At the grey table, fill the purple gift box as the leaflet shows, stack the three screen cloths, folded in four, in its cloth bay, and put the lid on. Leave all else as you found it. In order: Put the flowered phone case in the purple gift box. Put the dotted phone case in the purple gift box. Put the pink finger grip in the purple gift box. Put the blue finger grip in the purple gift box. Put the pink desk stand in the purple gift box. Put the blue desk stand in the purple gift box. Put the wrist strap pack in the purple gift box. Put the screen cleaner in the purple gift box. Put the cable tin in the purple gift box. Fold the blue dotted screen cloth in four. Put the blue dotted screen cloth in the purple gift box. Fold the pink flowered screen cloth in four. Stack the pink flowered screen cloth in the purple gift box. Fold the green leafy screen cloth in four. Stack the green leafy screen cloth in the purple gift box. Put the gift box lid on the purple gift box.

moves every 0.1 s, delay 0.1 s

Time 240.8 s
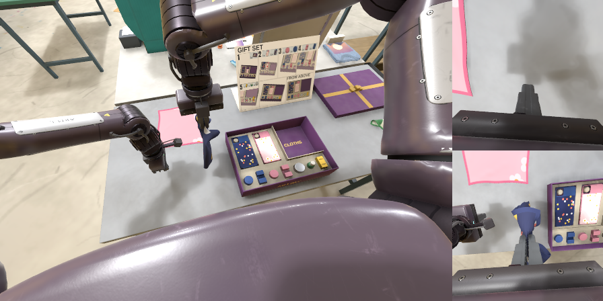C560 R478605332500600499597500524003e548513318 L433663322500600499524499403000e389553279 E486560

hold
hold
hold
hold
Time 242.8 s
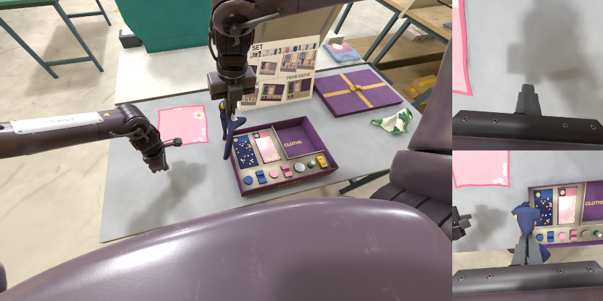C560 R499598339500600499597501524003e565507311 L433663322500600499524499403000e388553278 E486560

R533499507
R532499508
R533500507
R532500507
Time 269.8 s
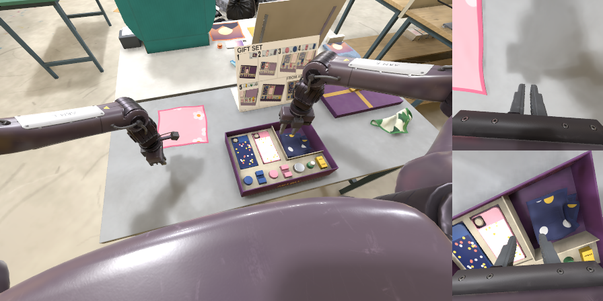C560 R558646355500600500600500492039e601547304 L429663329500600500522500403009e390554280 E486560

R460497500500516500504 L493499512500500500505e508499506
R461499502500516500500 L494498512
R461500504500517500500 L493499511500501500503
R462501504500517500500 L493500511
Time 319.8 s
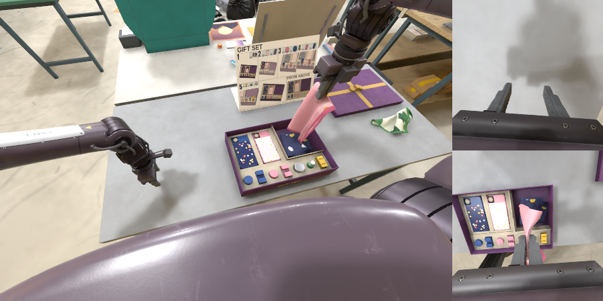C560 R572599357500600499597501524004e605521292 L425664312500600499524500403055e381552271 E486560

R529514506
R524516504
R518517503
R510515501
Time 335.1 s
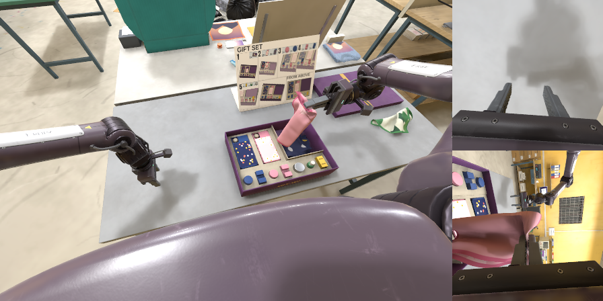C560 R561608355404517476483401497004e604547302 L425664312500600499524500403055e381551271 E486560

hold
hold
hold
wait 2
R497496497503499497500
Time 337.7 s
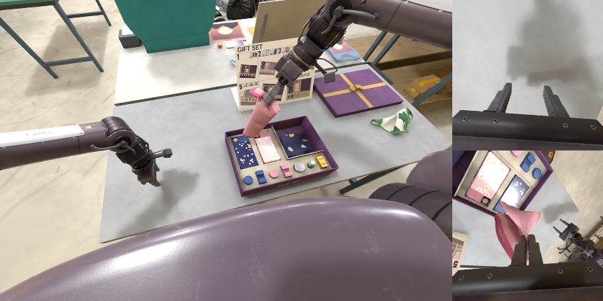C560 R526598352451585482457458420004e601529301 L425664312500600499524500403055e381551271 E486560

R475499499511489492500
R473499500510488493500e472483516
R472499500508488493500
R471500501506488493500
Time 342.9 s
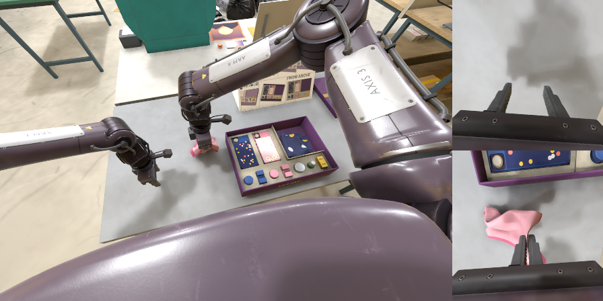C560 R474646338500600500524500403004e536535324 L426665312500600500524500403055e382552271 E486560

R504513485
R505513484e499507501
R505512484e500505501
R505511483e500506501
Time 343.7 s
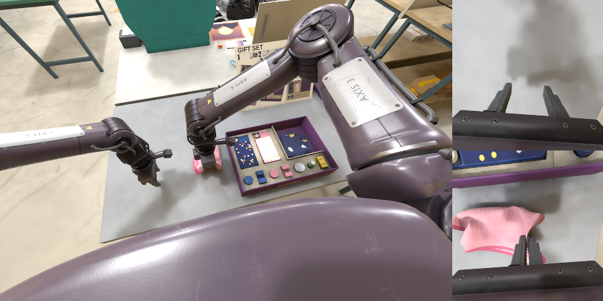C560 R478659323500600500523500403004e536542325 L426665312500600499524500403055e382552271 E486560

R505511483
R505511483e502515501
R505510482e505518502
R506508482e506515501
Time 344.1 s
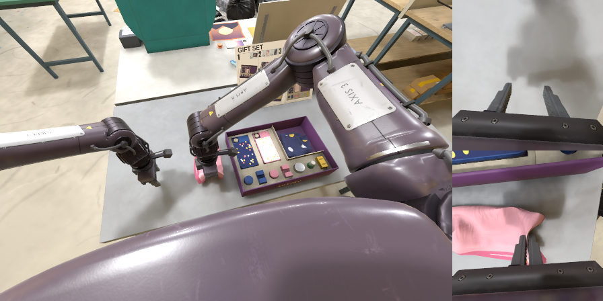C560 R479663317500600500524500403004e536546325 L426665312500600500524500403055e382552271 E486560

R506507482e500508500
R505506481e499506500
R505504480e499505500
R505503482
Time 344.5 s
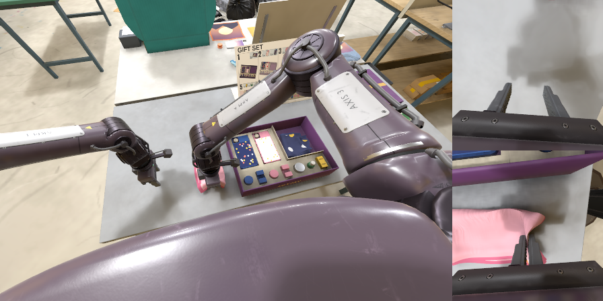C560 R481667308500600500524500403004e536551325 L425665312500600500524500403055e382552271 E486560

R505503484
R504502487
R503501491
R502500495
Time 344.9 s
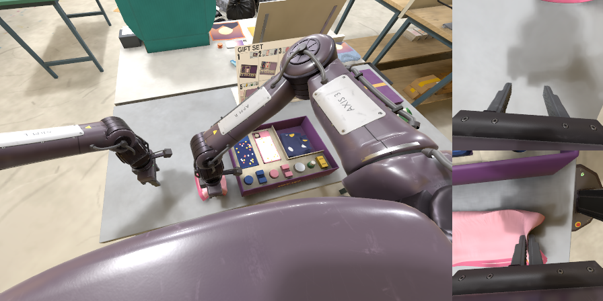C560 R483668302500600500523500403004e536553325 L426664312500600500524500403055e382551271 E486560

hold
hold
hold
R500496501
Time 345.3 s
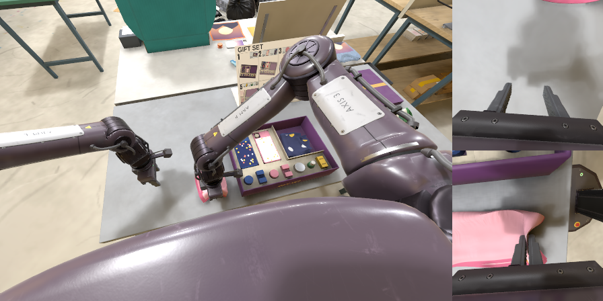C560 R483669300500600500524500403004e536553325 L426664312500600500524500403055e382551271 E486560

R499493503
R499490505
R500488506
R499488507
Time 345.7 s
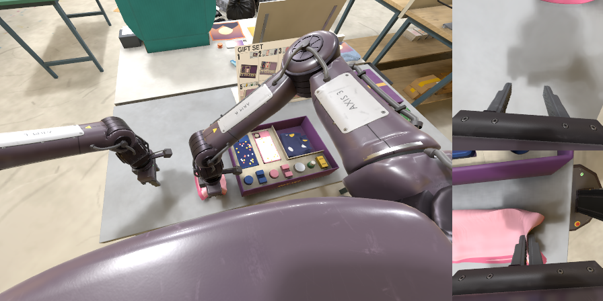C560 R483665302500600500524500403004e536551325 L426664312500600500524500403055e382551271 E486560

R498490509
R498492511
R498493512
R497494513
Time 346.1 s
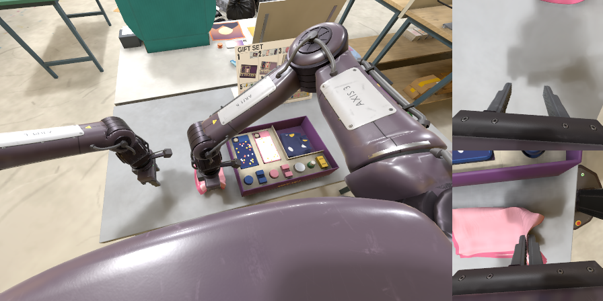C560 R482661306500600500524500403004e538548326 L426664312500600500524500403055e382551271 E486560

R497494513e500494500
R497495514e499492500
R498496513e500496500
R498497513e500499500
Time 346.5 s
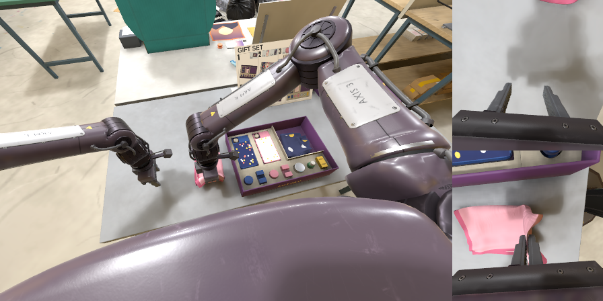C560 R480660313500600500523500403004e538546326 L426665312500600500524500403055e382552271 E486560

R497499513e499500500
R497500514e498499500
R497502514
R497503513
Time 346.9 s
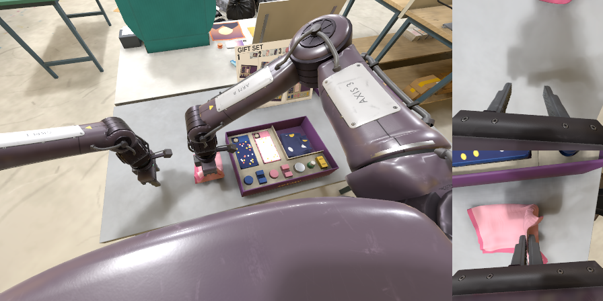C560 R478659319500600500524499403004e538545325 L426665312500600500524500403055e382552271 E486560

R497504513
R497504513
R498505513
R498507512
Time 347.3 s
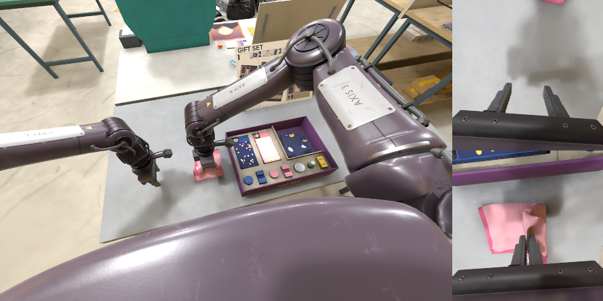C560 R477661324500600499524499403004e536547325 L426665312500600500524500403055e382552271 E486560

R498507512
R498506511
R499506509
R500505506
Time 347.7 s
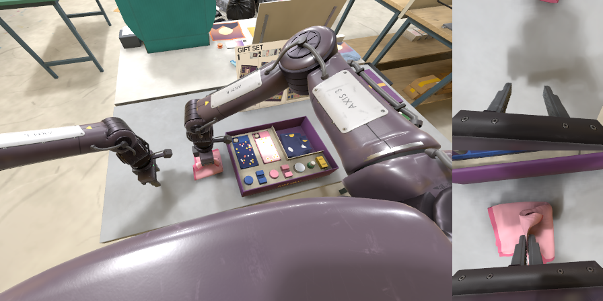C560 R475665331500600499524499403004e534549325 L426665312500600500524500403055e382552271 E486560

R500503504
hold
hold
R501499499
hold
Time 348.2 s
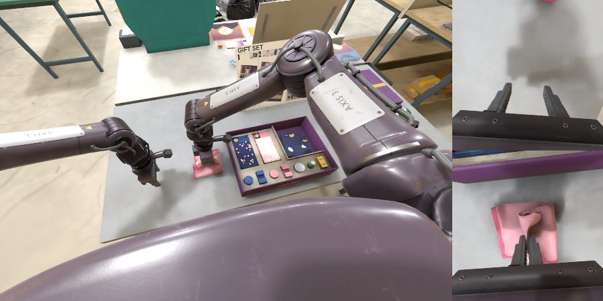C560 R475666332500600500524500403004e533551325 L426665312500600500524500403055e382552271 E486560

hold
R501501499500500500522
R500503499
R500504500
R500504501
R501504503
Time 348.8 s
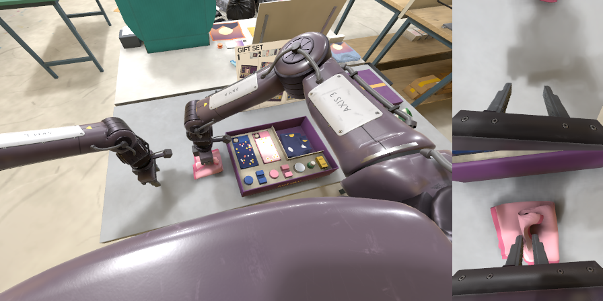C560 R474667332500600500523499403015e532551325 L426665312500600500524500403055e382552271 E486560

R500504504
R499503506
R499501509
R499500511
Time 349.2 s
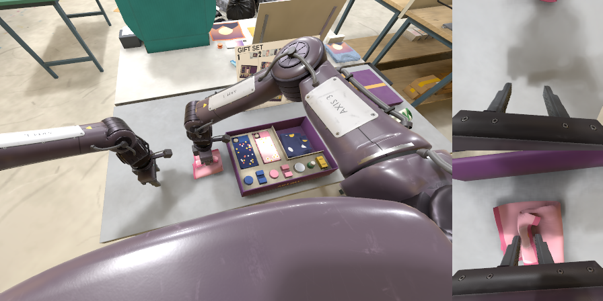C560 R474669335500600499523499403026e531553324 L426665312500600500524500403055e382552271 E486560

R498499512
R498500512
R498500513
R498500513
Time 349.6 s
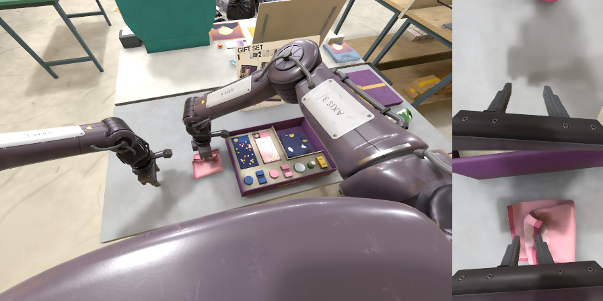C560 R472670340500600500524499403026e529554324 L426665312500600500524500403055e382552271 E486560

R498500513
R498499513e495508497
R498498513
R498498511
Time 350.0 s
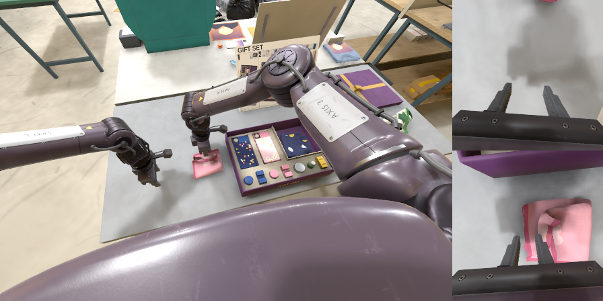C560 R471670346500600499524499403026e527556323 L426665312500600500524500403055e382552271 E486560

R499496509
R500491506
R501486502500500501504
R502481495
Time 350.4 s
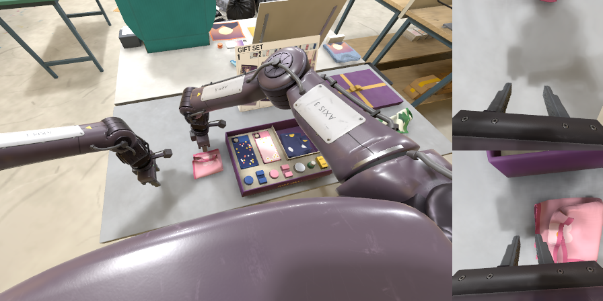C560 R470668351500600499524499403026e526556322 L426665312500600500524500403055e382552271 E486560

R504478488500500500510
R507480478
R509485469500500500504
R510492464e514491503
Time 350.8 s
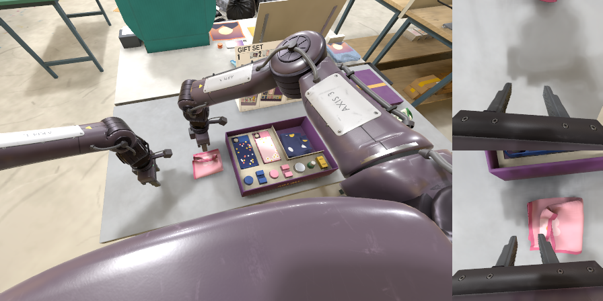C560 R471659346500600499524499403036e531550324 L426665312500600500524500403055e382552271 E486560

R510497463
R509500467
R507501473
R504501485
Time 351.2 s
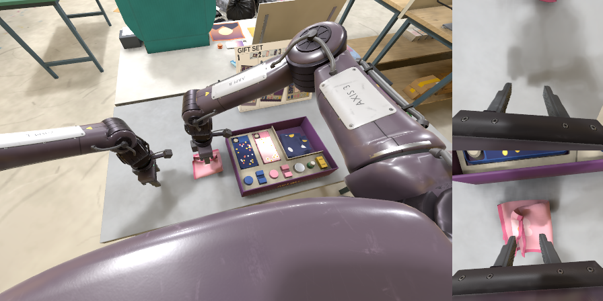C560 R475658331500600500524500403040e537548326 L426665312500600500524500403055e382552271 E486560

R502500495500500500503
hold
hold
hold
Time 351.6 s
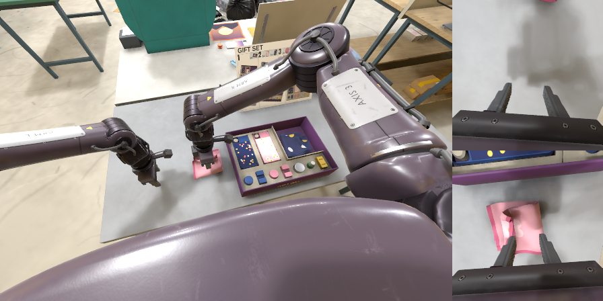C560 R476658327500600500524500403040e538548326 L426665312500600499524500403055e382552271 E486560

hold
hold
R501504496501499500500
R501508492503499501494
R501511488504499501500
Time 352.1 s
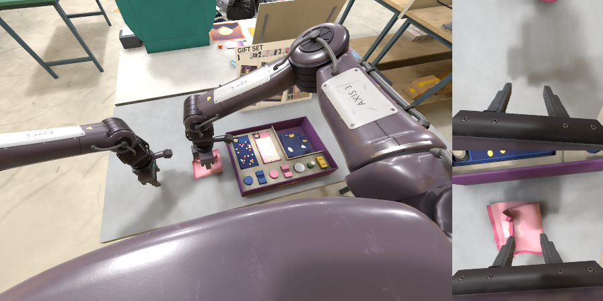C560 R476659327500600500524500403043e538549326 L426665312500600500524500403055e382552271 E486560

R502514487504499501492
R502516488504499501500
R502516490
R502513494501500501500e495506499
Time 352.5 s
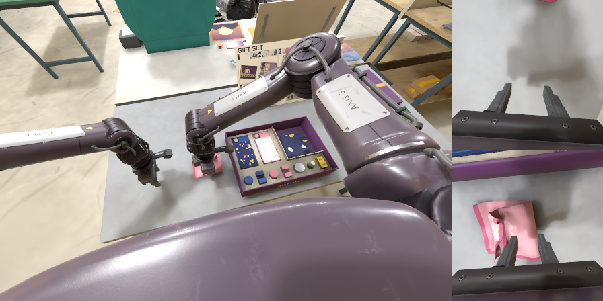C560 R476665322498600506525506403035e537552325 L426665312500600500524500403055e382552271 E486560

R501509497e495504499
R501504499e496504499
Re500502500
hold
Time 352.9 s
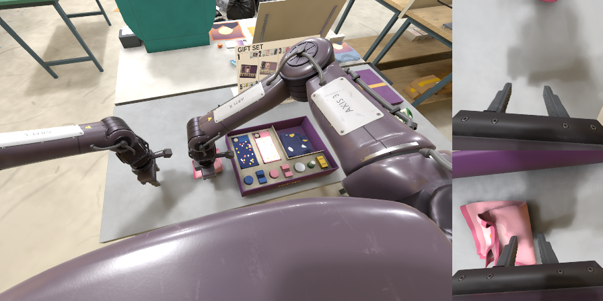C560 R476669320498600507525507404035e535554325 L426664312500600500524500403055e382551271 E486560

hold
R501500499
R501503499
R501506500
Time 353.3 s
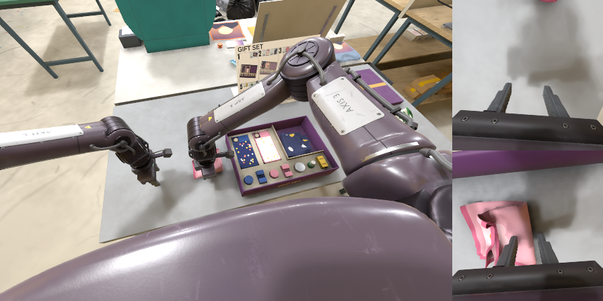C560 R476669320498600507525507404035e536554325 L426664312500600500524500403055e382551271 E486560

R501504500
R501502500
hold
R501500499
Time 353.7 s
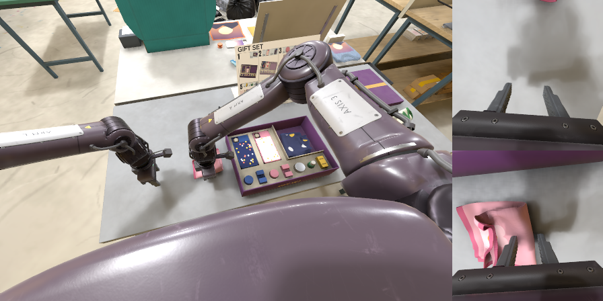C560 R476671321498600507525507404035e535555325 L426664312500600500524500403055e382551271 E486560

R501500499
hold
R501501500
R501501500500500500496
R501500500
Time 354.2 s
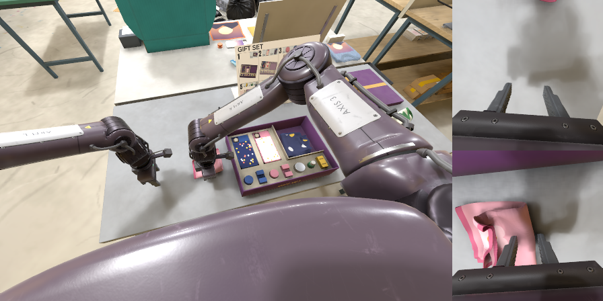C560 R476672321498600507525507404035e535555325 L426664312500600500524500403055e382551271 E486560

R501500500500500500492
R501500501
R500500501501500500491
R500500501
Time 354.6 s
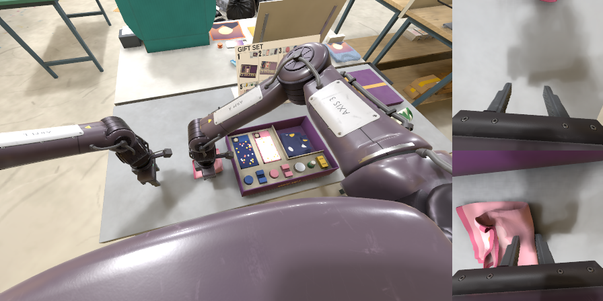C560 R476672321498600507525507404022e535556325 L426664312500600500524500403055e382551271 E486560

R501500501500500500495
R501501502
R501501502500500500495
R501501501
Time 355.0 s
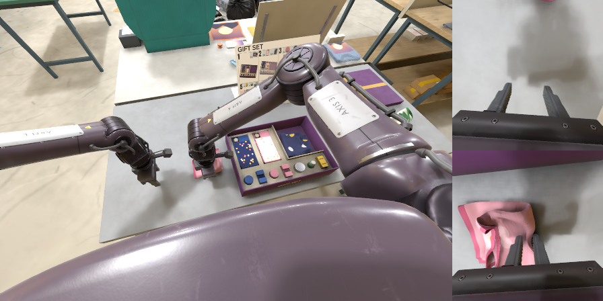C560 R476672322498600507525508404013e535556325 L426664312500600500524500403055e382551271 E486560

R501501501500500500497
R501501501
R501502502500500500496
R501501502
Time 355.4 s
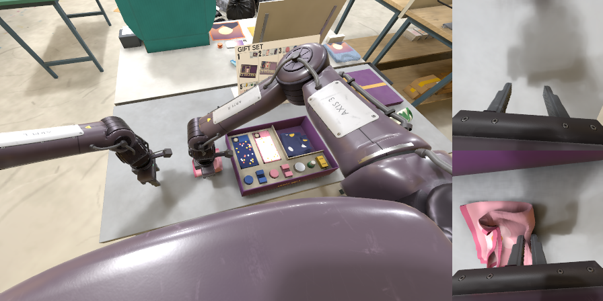C560 R475672323498600507525508404010e534556325 L426664312500600500524500403055e382551271 E486560

R501502502500500500495
R501502501500500500495
hold
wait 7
R502496500499500500500
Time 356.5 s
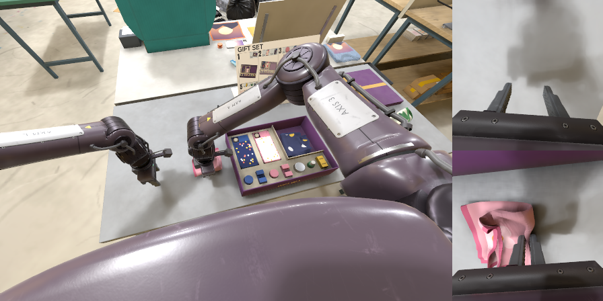C560 R475672324498600507526508404008e534556325 L425664313500600500524500403055e382551272 E486560

R502490501498500500500
R501485502497500499500
R500480501497500499500
R501477501497500499500
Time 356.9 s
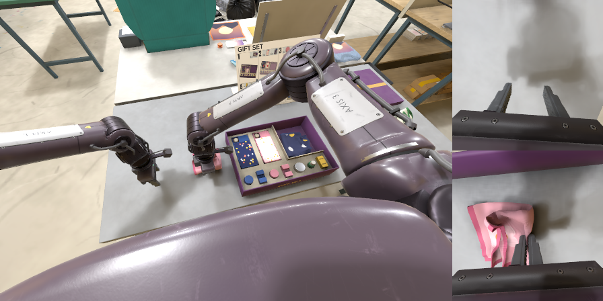C560 R475669324498600505525506403004e536553325 L426664312500600499524500403055e382551271 E486560

R501477502497500499500
R501483502498500499490
R501489501498500500500e500491501
R501495499
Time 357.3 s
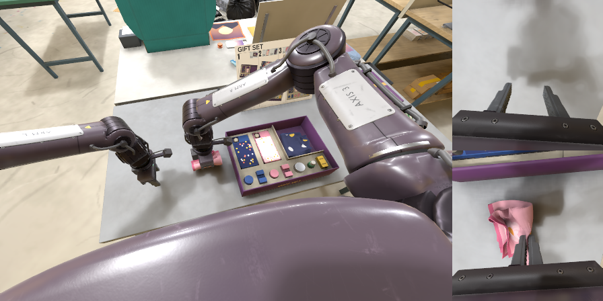C560 R475659326500600501526501403004e537549326 L426664312500600500524500403055e382551271 E486560

R501498499
hold
hold
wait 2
R501494501
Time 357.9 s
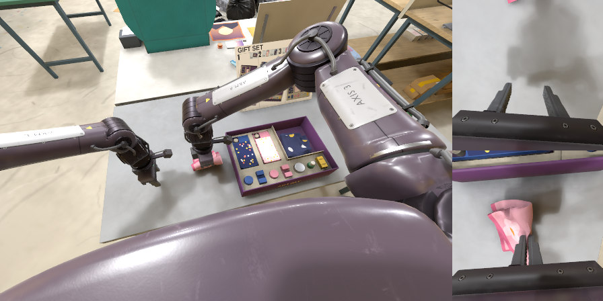C560 R475659325500600499526499403003e537548325 L426665312500600500524500403055e382552271 E486560

R501488502
R500483503
R500480503500501500500
R500478504
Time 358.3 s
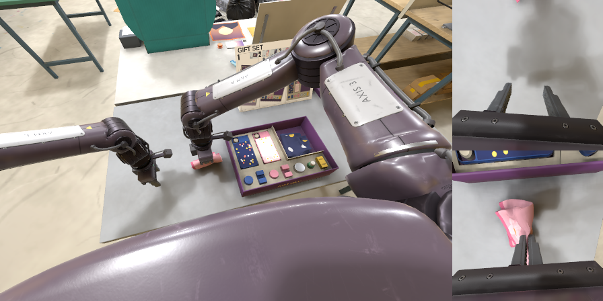C560 R475653327500600500525500403003e538545326 L426665312500600500524500403055e382552271 E486560

R500477505
R501477505
R501477505500501500500
R502477505
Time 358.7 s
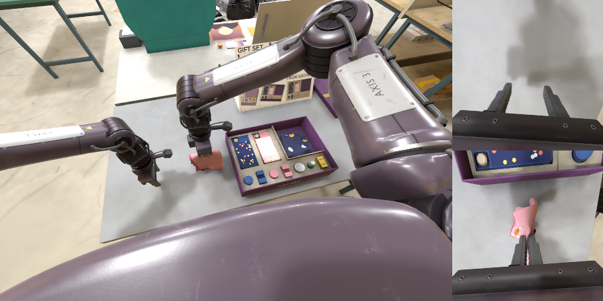C560 R475643329500600500525500403003e540540325 L426665312500600500524500403055e382552271 E486560

R504477504
R506477505e504484497
R506478505e505485497
R506479504
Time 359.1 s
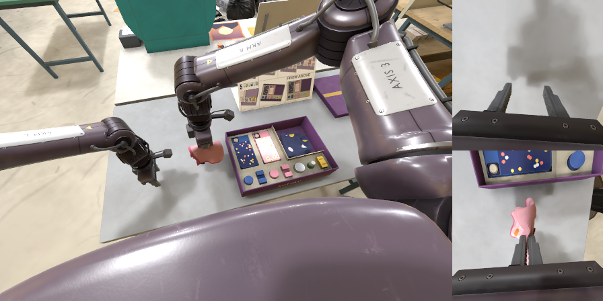C560 R476633332500600500524500403003e543533325 L426665312500600499524500403055e382551271 E486560

R506482503
R505486503
R504491502
R503495500
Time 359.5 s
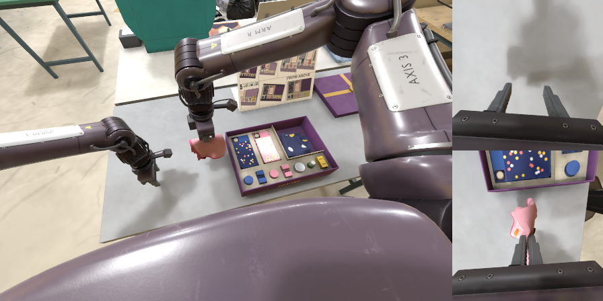C560 R478626334500600500524500403003e546529324 L425664312500600500524500403055e382551271 E486560

hold
hold
hold
hold
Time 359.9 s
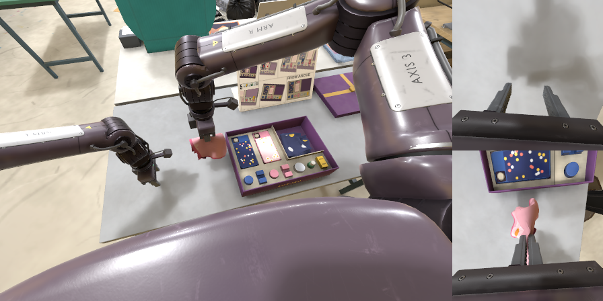C560 R478625334500600500524500403003e547528324 L426664312500600500524500403055e382551271 E486560

hold
hold
hold
hold
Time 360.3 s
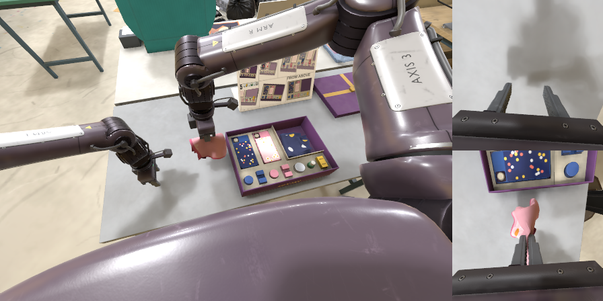C560 R478625334500600500524500403003e547528324 L426664312500600500524500403055e382551271 E486560

hold
hold
hold
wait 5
R508498502
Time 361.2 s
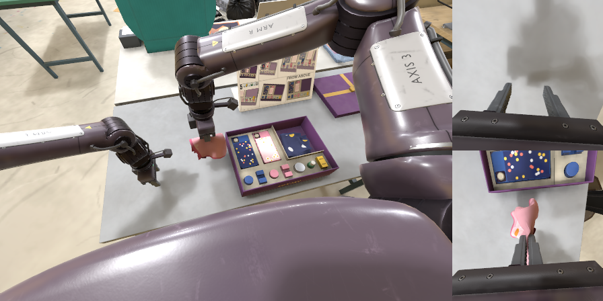C560 R478625334500600500524500403003e547528324 L426664312500600500524500403055e382551271 E486560

R515496504
R522495506
R527495507
R529496508
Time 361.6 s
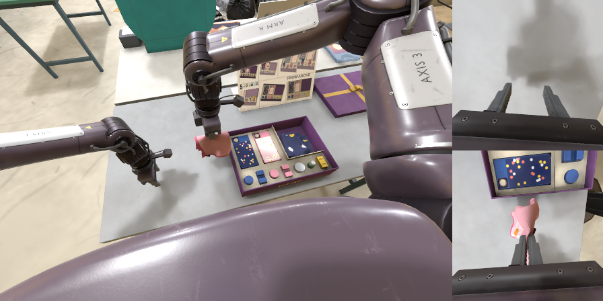C560 R484624336500600500524500403003e552528323 L426665312500600500524500403055e382551271 E486560

R529496508
R530497508e522496495
R530498508e522495494
R530498508
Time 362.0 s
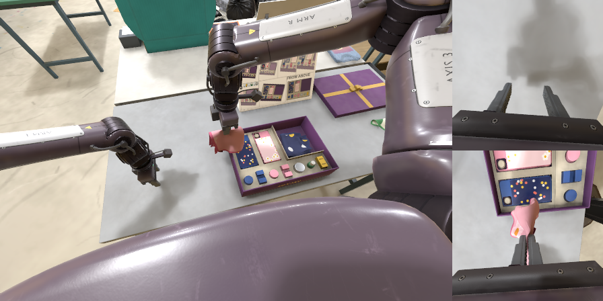C560 R496623340500600500524500403003e563526321 L425664312500600500524500403055e381551271 E486560

R531499508
R531500509
R530500508
R530499508
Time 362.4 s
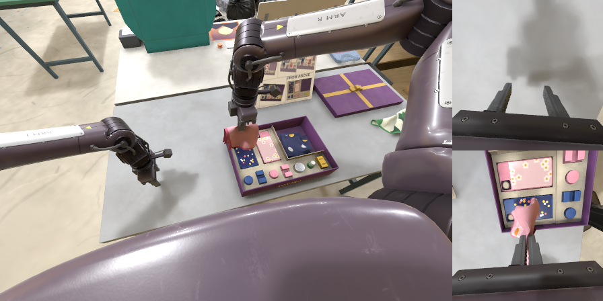C560 R509622344500600500524500403003e574526318 L425665312500600500524500403055e381552271 E486560

R530499508
R530499508
R529499508e516499491
R529500508e515499491
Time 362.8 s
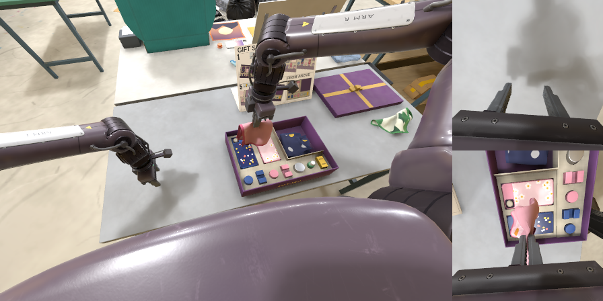C560 R523622348500600499524500403003e584527314 L425665312500600499524500403055e381552271 E486560

R530500508e513501492
R530499508
R530499508
R529499508
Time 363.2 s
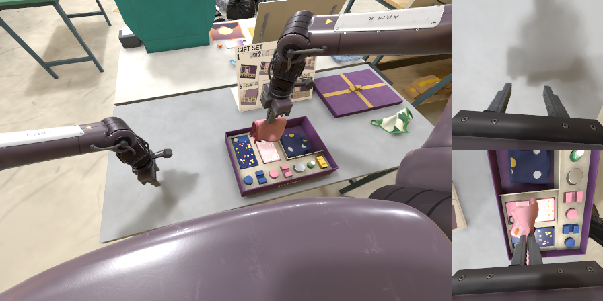C560 R536623352500600499524499403003e591528309 L425665312500600500524500403055e381552271 E486560

R529499508
R530499508
R530499508
R529499508
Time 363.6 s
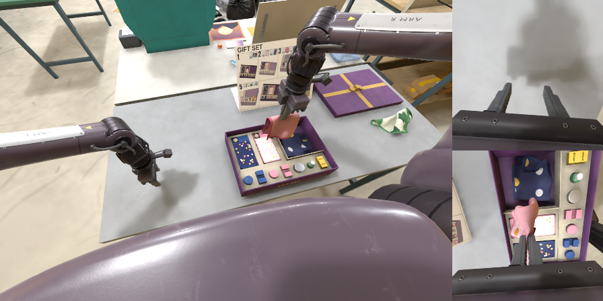C560 R547623356500600499524500403003e597530305 L425665312500600499524500403055e381552271 E486560

R529499508e505500495
R529499508e505500495
R528500507e504500496
R525505507e502503499
